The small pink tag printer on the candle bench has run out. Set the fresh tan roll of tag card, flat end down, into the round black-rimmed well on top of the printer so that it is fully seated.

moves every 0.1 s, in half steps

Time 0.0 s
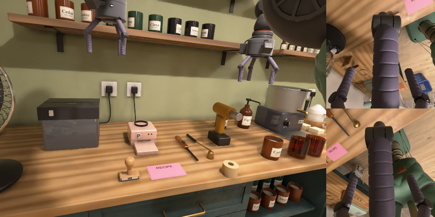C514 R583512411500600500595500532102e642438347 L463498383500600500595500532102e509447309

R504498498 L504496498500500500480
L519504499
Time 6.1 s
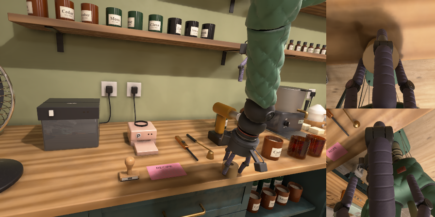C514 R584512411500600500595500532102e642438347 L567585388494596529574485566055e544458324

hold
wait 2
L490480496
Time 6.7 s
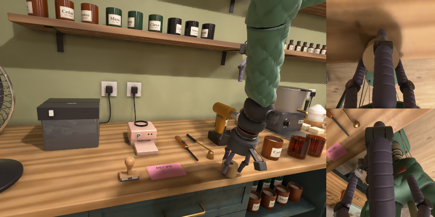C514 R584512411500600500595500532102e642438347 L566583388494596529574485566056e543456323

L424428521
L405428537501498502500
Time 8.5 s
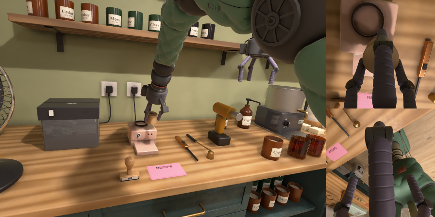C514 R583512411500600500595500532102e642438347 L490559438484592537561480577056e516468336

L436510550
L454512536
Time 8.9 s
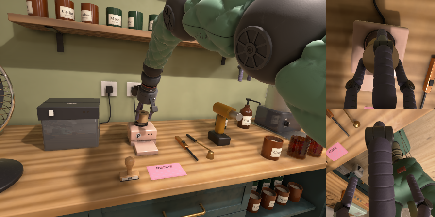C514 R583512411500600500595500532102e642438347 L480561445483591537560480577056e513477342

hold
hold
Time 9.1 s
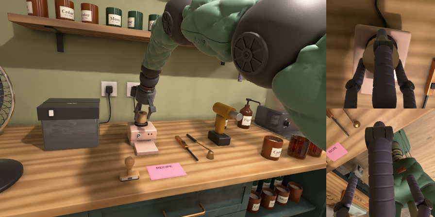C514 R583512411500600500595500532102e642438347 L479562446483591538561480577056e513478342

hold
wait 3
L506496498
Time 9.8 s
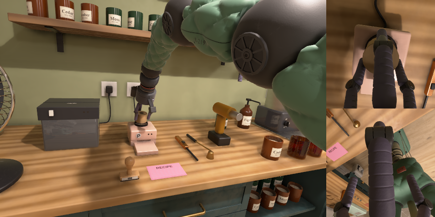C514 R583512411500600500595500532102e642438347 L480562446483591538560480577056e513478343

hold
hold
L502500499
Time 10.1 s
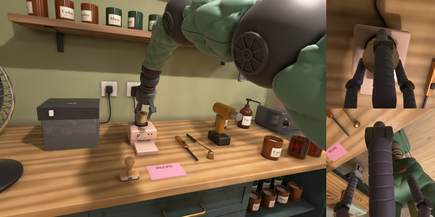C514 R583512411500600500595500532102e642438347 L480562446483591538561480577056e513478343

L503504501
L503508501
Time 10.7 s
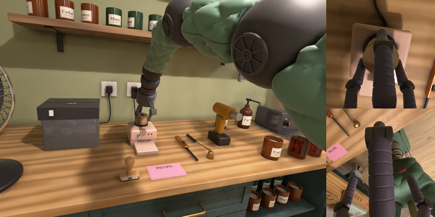C514 R583512411500600500595500532102e642438347 L480564446482591537560480577056e513479343

L503506497487500495500
L502512499481500491500
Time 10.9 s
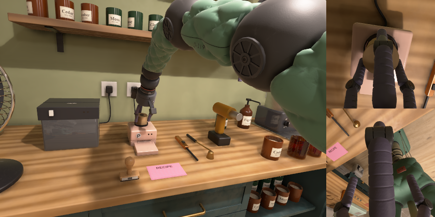C514 R583512411500600500595500532102e642438347 L480564446483592535560481578056e513480344

L503514501478500490500
hold
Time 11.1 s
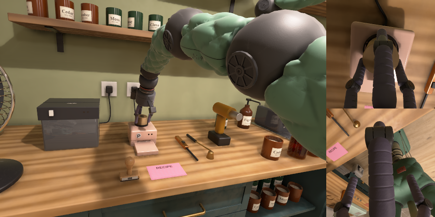C514 R583512411500600500595500532102e642438347 L480566446487595528559485579055e514485347

hold
hold
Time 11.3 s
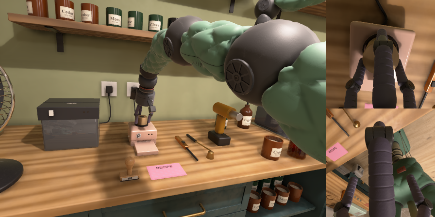C514 R583512411500600500595500532102e642438347 L480567446488596526559486579055e514488349

L503496497500500500500
hold
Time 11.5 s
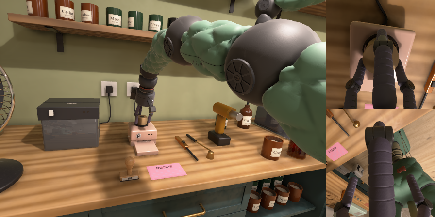C514 R583512411500600500595500532102e642438347 L480567446487596526559486579055e514488349

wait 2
L503496497500500500526
hold
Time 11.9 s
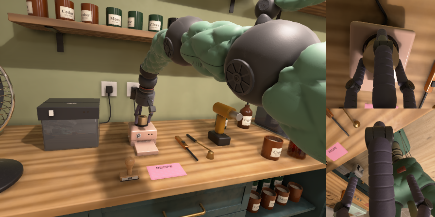C514 R583512411500600500595500532102e642438347 L480567446488596526559486579055e514488349

hold
hold
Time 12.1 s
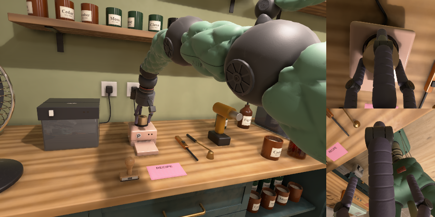C514 R583512411500600500595500532102e642438347 L480567446488596526559486579056e514488349

hold
L501496497
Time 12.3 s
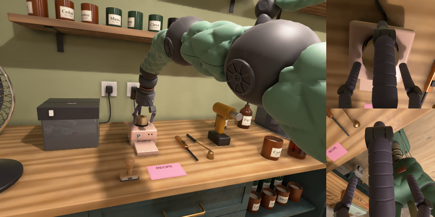C514 R583512411500600500595500532102e642438347 L480567446488596526559486579081e514488349

hold
hold
L502482495
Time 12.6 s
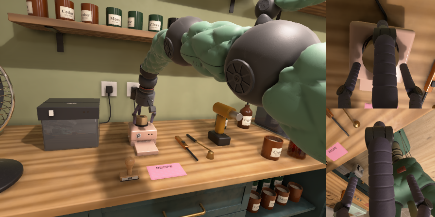C514 R583512411500600500595500532102e642438347 L480567446488596526559486579082e514488349

L507458486
L513426475
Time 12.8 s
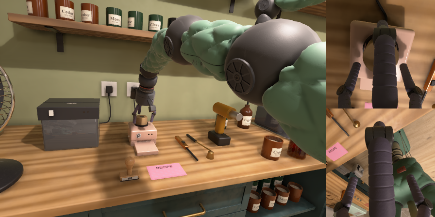C514 R583512411500600500595500532102e642438347 L480565446488596526559486579082e514487348

L520398459
L527388445
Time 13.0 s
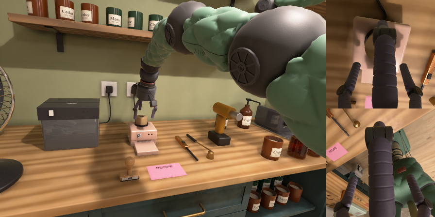C514 R583512411500600500595500532102e642438347 L481558443488596526559486579082e515480345

L529392434
L531412435
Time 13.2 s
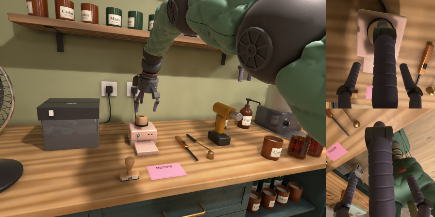C514 R583512411500600500595500532102e642438347 L483551440487596526559486579082e515471340

L526432444
L518454460
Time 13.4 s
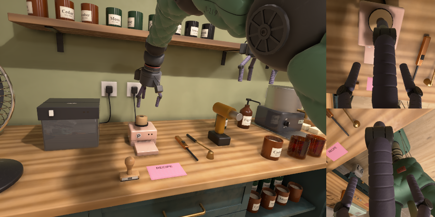C514 R583512411500600500595500532102e642438347 L486543434487596527559486579082e516464335

L512474476
hold
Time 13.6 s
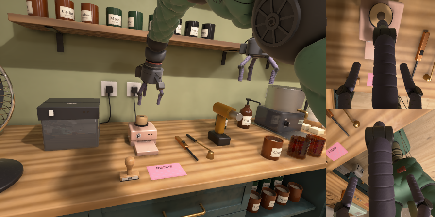C514 R583512411500600500595500532102e642438347 L487540431487596526559486579082e516462332

hold
hold
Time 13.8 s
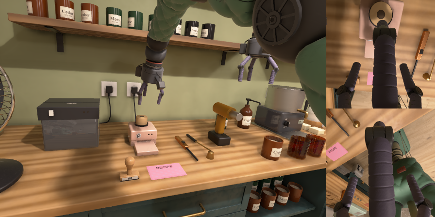C514 R583512411500600500595500532102e642438347 L487540431488596526559486579082e516461332

hold
hold
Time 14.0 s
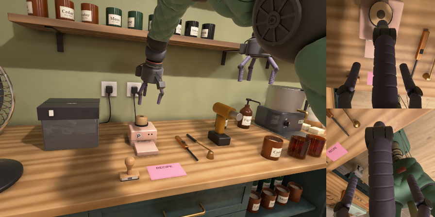C514 R583512411500600500595500532102e642438347 L487540431488596526559486579082e516461332

hold
hold
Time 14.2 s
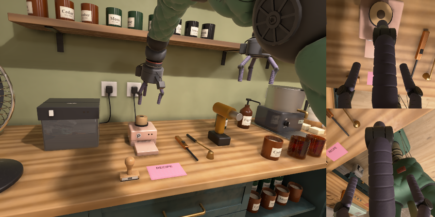C514 R583512411500600500595500532102e642438347 L487540431488596526559486579082e516461332

hold
hold
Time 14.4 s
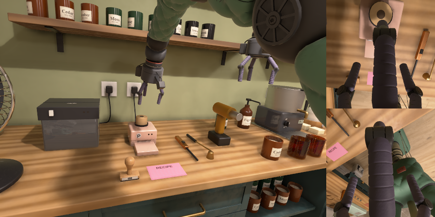C514 R583512411500600500595500532102e642438347 L487540431488596526559486579082e516461332

done
